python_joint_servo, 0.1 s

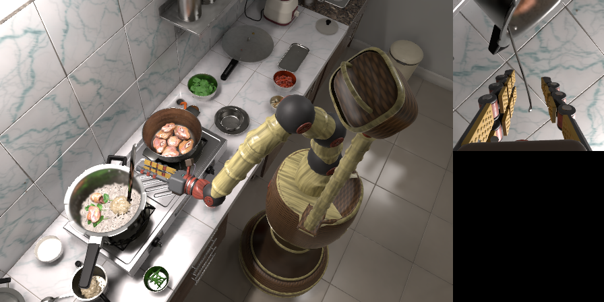R joints -51 13 20 117 -124 64 16, 590 371 373, 99 5 -13, 4 77 64, 38. Torso joints 257. Base. Camera 63 855 1618, 21 -48 -85, -88 -47 4
arm.servo_j([-0.896, 0.229, 0.357, 2.034, -2.172, 1.117, 0.279])
arm.gripper.move(0.038)
torso.move(0.257)
base.move(0.000, 0.000, 0.000)

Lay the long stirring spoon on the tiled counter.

arm.servo_j([-0.829, 0.171, 0.365, 2.110, -2.364, 1.055, 0.165])
